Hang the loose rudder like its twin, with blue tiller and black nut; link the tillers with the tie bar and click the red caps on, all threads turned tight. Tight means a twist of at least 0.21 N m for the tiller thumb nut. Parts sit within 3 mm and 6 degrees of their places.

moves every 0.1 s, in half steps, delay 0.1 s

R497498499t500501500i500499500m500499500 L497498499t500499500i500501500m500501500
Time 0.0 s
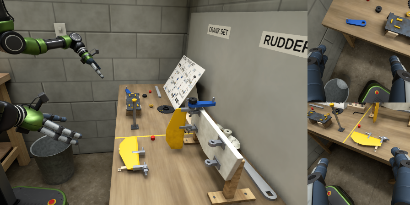C525 R431583379564560548561498421126t500425646i512574647m488574647e324530357 L413584544547583528541507409126t500575645i512426647m488426647e334530471

R495502504496496501500t500505500i500495500m500495500 L499498503498496501500t500491500i500509500m500509500
R491510511490490501500 L499500509494488502500t500488500i500512500m500512500
R487518519484480501500i500498500m500498500 L500500519491480505500t500489500i500511500m500511500
R481524525477472501500t500509503i500493502m500493502 L502500525487470506500t500489500i500511500m500511500
R477528528473468500500t500501500i500499500m500499500 L503498529483466507500t500489500i500511500m500511500
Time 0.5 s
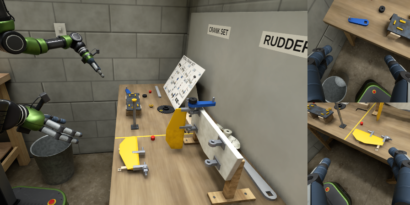C525 R429585381560563549567494426122t500430646i512569647m488569647e324530356 L413585546544585529548505412108t500563646i512438647m488438647e334530472

R477530528469466501500t500510503i500492502m500492502 L503500529483462505500t500489500i500511500m500511500
R477530526469464501500t500516502i500488502m500488502 L503498529483460505500t500489500i500511500m500511500
R476528522468464500500t500497499i500502499m500502499 L502498527482458504500t500489500i500511500m500511500
R474526519468464500500i500506498m500506498 L503496529484458503500t500489500i500511500m500511500
R476524516468464500500t500488497 L503496529485458500500t500489500i500511500m500511500
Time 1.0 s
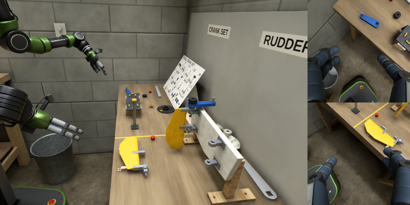C525 R424592387548574547583479448104t500440648i512561649m488561649e327530356 L414585552532591528571497430075t500547646i512454647m488454647e337529476

R477522514468464500500 L501496531487458498500t500489500i500512500m500512500
R479522513470464497500t500498499 L501496531487458498500i500507500m500507500
R480520510470464497500 L502496533487458498500t500490498i500508499m500508499
R482518508469464495500 L501496537488458495500t500496500i500504500m500504500
R482514508469464495500 L500496540490458495500t500491498i500508499m500508499
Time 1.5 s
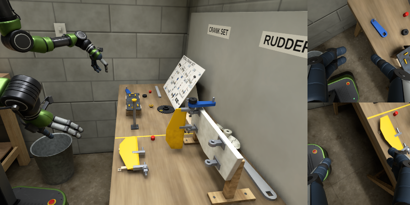C525 R420597390538583541592469478119t500431646i512568647m488568647e330530357 L414584559524593527589490456048t500532645i512467647m488467647e339529479

R483512505471464495500 L499496542490458495500t500480494i500516496m500516496
R485510505471464495500 L497496543490458495500t500494499i500504499m500504499
R487510504470464493500 L497496545491460492500t500506502i500496501m500496501
R489508504470462493500 L496496541493464492500
R490506503472462492500 L496496535496472493500
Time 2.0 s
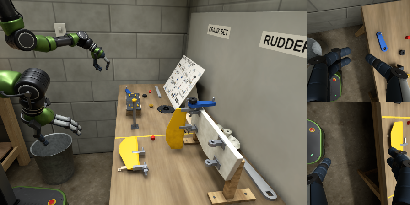C525 R417600391533589532593463508120t500431646i512568647m488568647e331530358 L414584568520594526597484483030t500523643i512476645m488476645e341528483

R490502503474462491500 L497496524497480497500
R490502503474462491500 L497496511t500501500
R492500502474462491500
R494498502474462491500
R495496504476460491500
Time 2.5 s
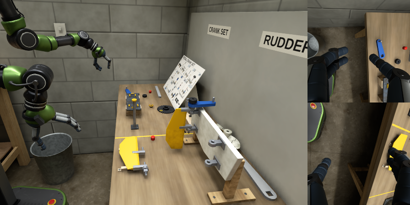C525 R415601392531593522582462544120t500431646i512568647m488568647e331529360 L414584573519595526598481497044t500531646i512470647m488470647e342528485

R495496504478460490500 L497498499
R495496506478460490500
R495494506480460490500
R496494508480458490500
R496494508481458492500
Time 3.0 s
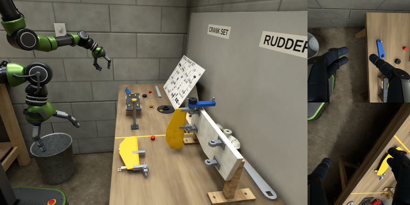C525 R414600393532593516562467571120t500431646i512568647m488568647e330530360 L414584573519595527598481497044t500531646i512470647m488470647e342528485

R498494507481456492500
R499492509483456493500
R497492509483456493500
R494492508486456494500
R494494508486456494500
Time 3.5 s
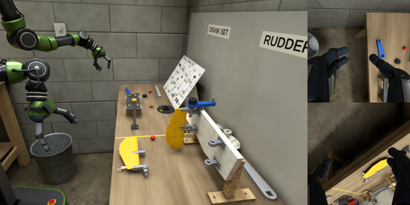C525 R414599395533593514536474590120t500431646i512568647m488568647e328530360 L414584573519594527598481497044t500531646i512470647m488470647e342528485

R494494508486456494500
R494496508486456494500
R494496508486454496500
R494496506489454497500
R494496506489454497500
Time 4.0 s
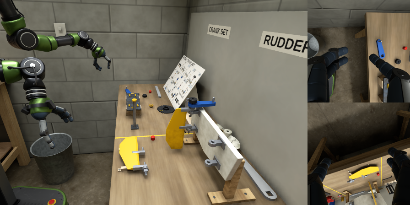C525 R414598397531594515504483599120t500431646i512568647m488568647e325530359 L414584573519594527598481497044t500531646i512470647m488470647e342528485

R493498504489456499500
R492498507489454499500
R491500505489454499500
R491500505489454499500
R492500502491454499500
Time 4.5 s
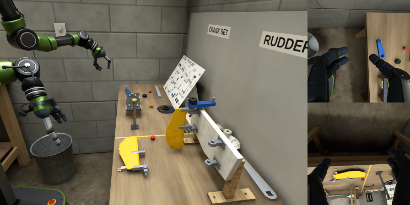C525 R412598399526595517467492594120t500431646i512568647m488568647e322530357 L414584573519595527598481497044t500531646i512470647m488470647e342528485

R492500502491454499500
R494500500494454500500
R494500500494454500500
R496500499495454497500
R496500499494452495500
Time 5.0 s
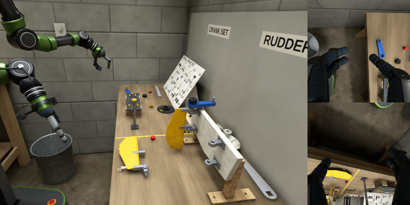C525 R411598399520596519437498577120t500431646i512568647m488568647e319530354 L414584573519594527598481497044t500531646i512470647m488470647e342528485

R495498497494454495500
R497496497496456495500
R499496496498462494500
R501496497500470494500
R501496497500480494500
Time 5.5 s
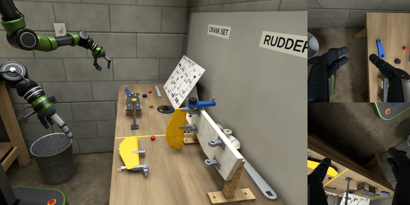C525 R411598399516596522415502553120t500431646i512568647m488568647e315529352 L414584573519594527598481497044t500531646i512470647m488470647e342528485

hold
hold
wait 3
R495498497 L497496497
L494496495
hold
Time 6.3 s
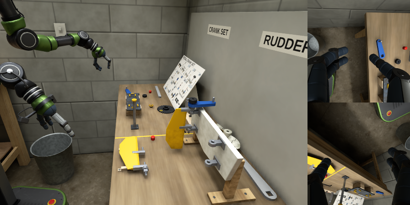C525 R411598399517596523412504548120t500431646i512568647m488568647e313529351 L414584573519594527598481497044t500531646i512470647m488470647e342528485

R497500497
hold
hold
hold
B503499501
L497496499 B509496504
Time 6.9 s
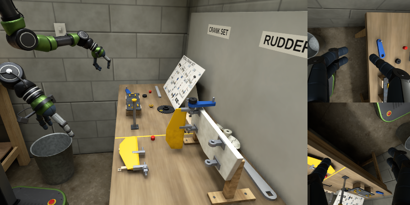C525 R411598399517596523412504548120t500431646i512568647m488568647e313529351 L414584573519595527598481497044t500531646i512470647m488470647e341528484

B519492507
B529489511
R506502494501498502500 B539486514
B546482517
R506502498 B552480520
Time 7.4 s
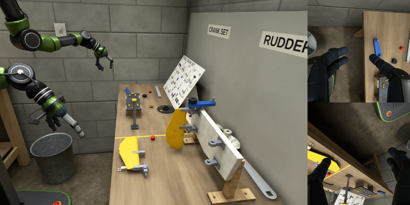C525 R421597397517596523411504545120t500431646i512568647m488568647e325529346 L418583571519594527598481500044t500531646i512470647m488470647e350528480

B557478522
B560478523
B562477523
B562477524
B561477523
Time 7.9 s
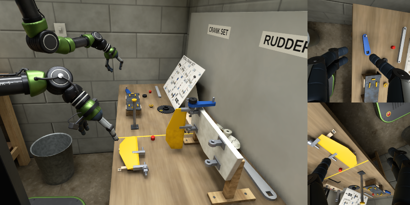C525 R455598393514596525407504536120t500431646i512568647m488568647e359529335 L438584566516594529598481508044t500531646i512470647m488470647e374528471

B557478522
B552480520
R496498499 B546483518
L494498500 B539485514
B530488511
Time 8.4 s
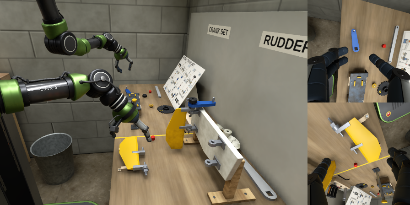C525 R483598392511596526404503529120t500431646i512568647m488568647e393529326 L453583563513594530597481516044t500531646i512470647m488470647e397528463

B520492508
B510496504
hold
hold
hold
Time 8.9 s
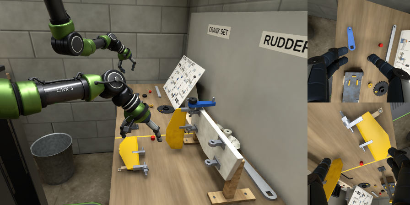C525 R490598392511596526404504528120t500431646i512568647m488568647e404529324 L457584562513594530597481517044t500531646i512470647m488470647e405528461

hold
hold
hold
hold
hold
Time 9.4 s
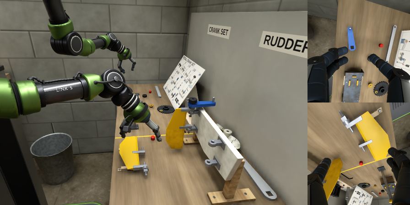C525 R490598392511596526404504528120t500431646i512568647m488568647e405529325 L457584562513595530597481517044t500531646i512470647m488470647e405528461

hold
hold
hold
hold
R490508503497494499500
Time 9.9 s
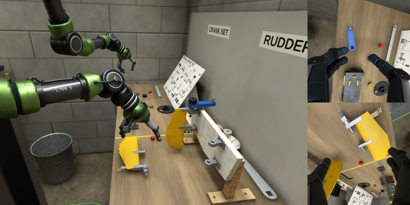C525 R490598392511596526404504528120t500431646i512568647m488568647e405529324 L457584562513595530597481517044t500531646i512470647m488470647e405528461

R480516509497486497500
R464528513494478494500
R457534516492472494500
R455536518492470494500
R459534517492468494500
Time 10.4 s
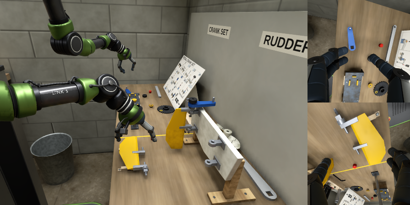C525 R485603394511597523401508515120t500431646i512568647m488568647e404529323 L457584562513594530597481517044t500531646i512470647m488470647e405528461

R466528513492472496500
R475520508494478495500
R487512504
R492504501499494498500
hold
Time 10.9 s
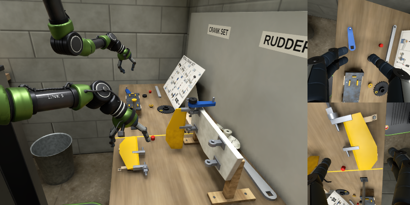C525 R479608397510597521401511498120t500431646i512568647m488568647e404529321 L457584562513595530597481517044t500531646i512470647m488470647e405528461

hold
hold
R502516506494500506500
R506536513488500514500
R510554520483500518500
R512560519483500520500
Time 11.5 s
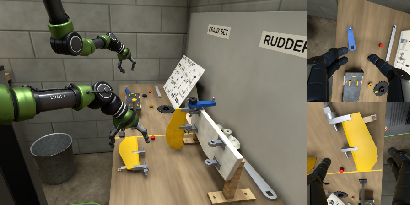C525 R479610398507598518400508497120t500431646i512568647m488568647e406529324 L457584562513594530597481517044t500531646i512470647m488470647e405528461

R509554514486500515500
R504546507
R501540502495500504500
R497536499
R497524499
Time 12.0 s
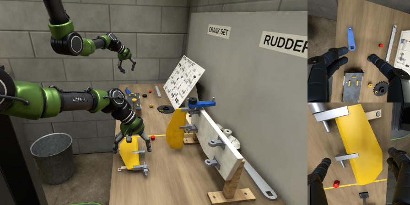C525 R481622401498600508400498497120t500431646i512568647m488568647e415530334 L457584562513595530597481517044t500531646i512470647m488470647e405528461

hold
hold
R500498500
hold
hold
hold
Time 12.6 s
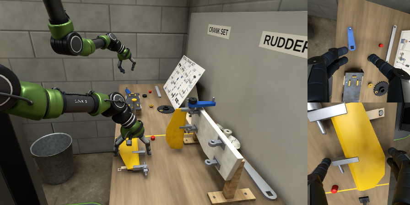C525 R481625401497600508400498497120t500431646i512568647m488568647e416530336 L457584562513594530597481517044t500531646i512470647m488470647e405528461

R499498498
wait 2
Rt500508500i500492500m500492500
Rt500512500i500489500m500489500
Rt500511500i500489500m500489500
Rt500511500i500489500m500502500
Rt500503501i500500501m500497501
Rt500507502i500497501m500491502
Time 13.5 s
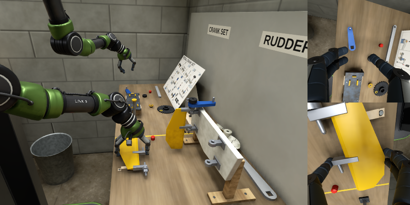C525 R481625401497600508400498497103t500440645i512557647m488561646e416530336 L457584562513595530597481517044t500531646i512470647m488470647e405528461

Rt500511502i500492502m500484502
Ri500491501m500486501
Rt500513501i500490501m500486501
Ri500491500
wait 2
R499480498
R501460497
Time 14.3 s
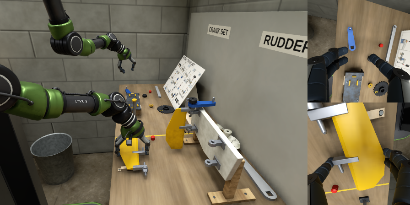C525 R481625401497600508400498497100t500441646i512556647m488561647e416530336 L457584562513595530597481517044t500531646i512470647m488470647e405528461

R510434486503504495500
R520418471507510489500
R530408444508516481500
R540408420510520474500
R545412404508524472500
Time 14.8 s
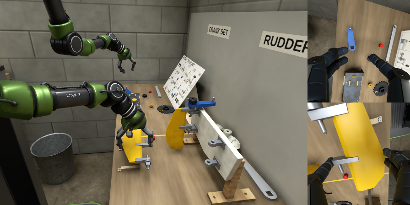C525 R485610395505599512400505503100t500441646i512556647m488561647e410530329 L457584562513595530597481517044t500531646i512470647m488470647e405528461

R552414400506528473500
R560416405505532477500
R571418412505536482500
R582422421506538486500
R587428430507538489500
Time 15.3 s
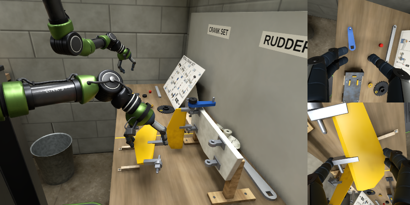C525 R499592376524596514405520525100t500441646i512556647m488561647e400528322 L457584562513594530597481517044t500531646i512470647m488470647e405528461

R580438443508534491500
R566448456506526494500
R540468473503516497500
hold
R503494495
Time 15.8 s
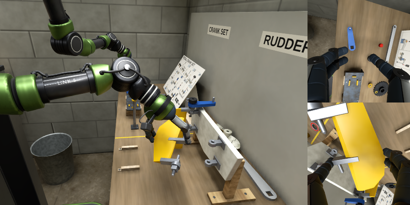C525 R514581366531594513414523545100t500441646i512556647m488561647e404529327 L457584562513595530597481517044t500531646i512470647m488470647e405528461

hold
hold
hold
R499508498e500510500 L499508498e500510500
R499524498e500526500 L499524498e500526500
R497544499e500542500 L497544499e500542500
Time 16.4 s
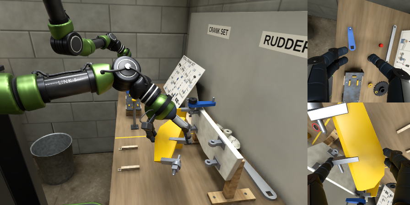C525 R514581366532594513414523545100t500441646i512556647m488561647e404530328 L457584562513594530597481517044t500531646i512470647m488470647e405528461

R497558499e500550500 L497556499e500550500
R497560499e500552500 L497560499e500552500
R497556499e500552500 L497556499e500552500
R497544499e500552500 L499546496e500552500
R497528499e500544500 L499528496e499546498
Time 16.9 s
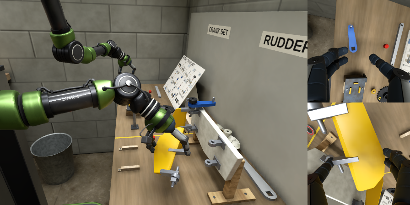C525 R514593366531594512414523545100t500441646i512556647m488561647e404539328 L457596562513594530597481517044t500531646i512470647m488470647e405538461

hold
L497500499
hold
hold
hold
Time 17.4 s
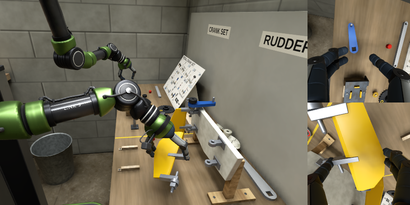C525 R514596366531594513414523545100t500441646i512556647m488561647e404545328 L457599562513594530597481517044t500531646i512470647m488470647e405543461

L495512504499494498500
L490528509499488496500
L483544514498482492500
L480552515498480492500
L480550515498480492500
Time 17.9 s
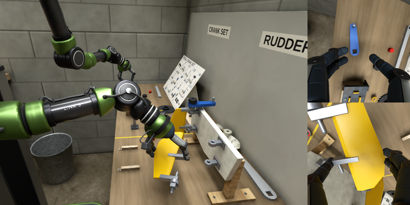C525 R514596366531594513414523545100t500441646i512556647m488561647e404545328 L456604564514594530595479524044t500531646i512470647m488470647e405543462

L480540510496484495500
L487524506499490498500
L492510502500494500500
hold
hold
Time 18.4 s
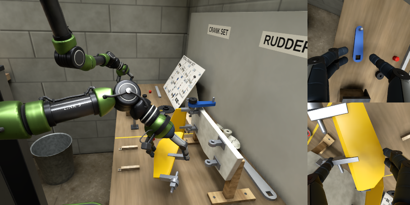C525 R514596366531594513414523545100t500441646i512556647m488561647e404545328 L453611566513595530591477533044t500531646i512470647m488470647e405543463

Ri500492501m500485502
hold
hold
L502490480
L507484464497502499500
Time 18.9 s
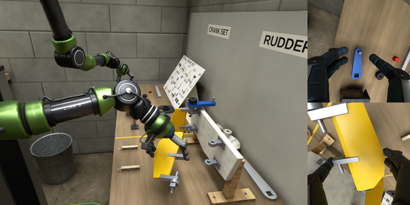C525 R514596366531594513414523545100t500441646i512556647m488561647e404545328 L453611566513595530591477534044t500531646i512470647m488470647e405543463

L513484443
R499498496 L515488436499502496500
L516502438501502496500
L516510453501502496500
L510512472
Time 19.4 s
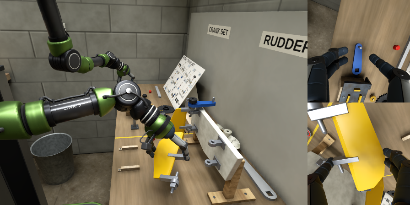C525 R514596366531594513414523545100t500441646i512557647m488561647e404545328 L456610555515595529591476532044t500531646i512470647m488470647e403545454

hold
L501502496
hold
hold
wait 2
L503506497493500504500
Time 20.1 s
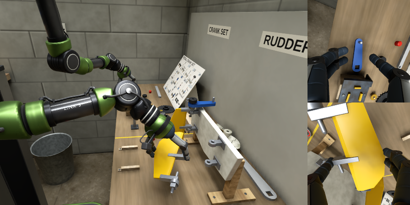C525 R514596366531594513414523545100t500441646i512557647m488561647e404545328 L458611553516594529591475532044t500531646i512470647m488470647e402545452

L511516494484500509500
L520528490473502515500
L523538486468502519500
L524540488466502519500
L522538489470502518500
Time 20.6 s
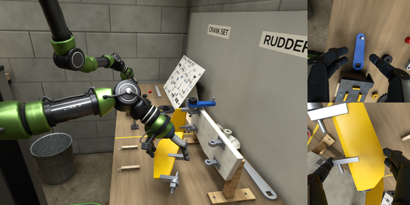C525 R514597366531594513414523545100t500441646i512557647m488561647e404545328 L461617551508599514593488534044t500531646i512470647m488470647e406544459

L516536491477500514500
L510536493486500509500
L503536495493500504500
L499534498
L499524496
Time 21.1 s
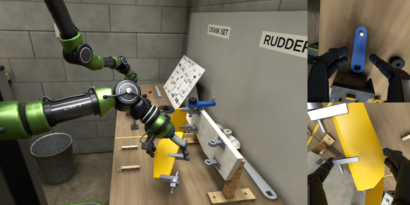C525 R514596366531594513414523545100t500441646i512557647m488561647e404545328 L464625550500600500594500535044t500531646i512470647m488470647e412540469

hold
hold
hold
Lt500495500i500505500m500505500
hold
Lt500495500i500505500
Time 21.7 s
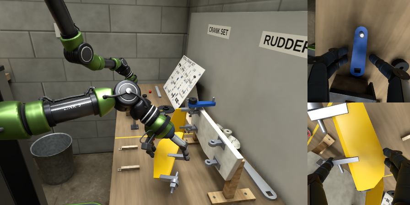C525 R514596366531594513414523545100t500441646i512557647m488561647e404545328 L464627550500600500594500535041t500529646i512471647m488471647e412540471

Lt500495500i500505500m500505500
Lt500495500i500505500m500505500
Lt500495500i500505500m500505500
Lt500495500i500505500m500505500
Lt500495500i500505500m500505500
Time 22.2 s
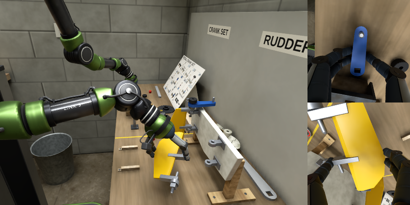C525 R514596366531594513414523545100t500441646i512557647m488561647e404545328 L464627550500600500594500535028t500523646i512479647m488478647e412540471

Lt500499500i500502500m500501500
Lt500490497i500507498m500507498
Lt500480492i500514495m500515495
Lt500473487i500520492m500521492
Li500520492
Li500521491m500522491
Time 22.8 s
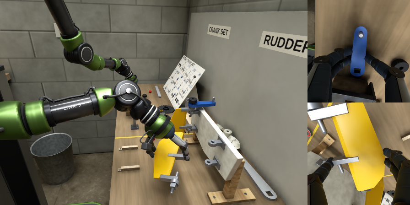C525 R514597366531594513414523545100t500441646i512557647m488561647e404545328 L464627550500600500594500535023t500520645i512481647m488479647e412540471

Lt500476489
hold
hold
R501498496493496498500 L497482497
R506496492484492497500 L497462499
